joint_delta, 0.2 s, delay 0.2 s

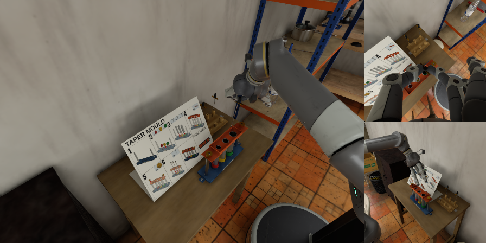R joints -66 73 -106 112 36 79 85, 576 -94 364, 21 -50 -84, -92 -40 1, 8, tips 0 -16 176, 30 106 171, 0 15 178, -30 109 169. Torso joints 818. Base. Camera 529 552 822, 30 -65 -69, -91 -41 -1

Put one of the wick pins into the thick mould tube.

R479517509527512494506492t500504499i500500500m500493497r500500500 B500500500
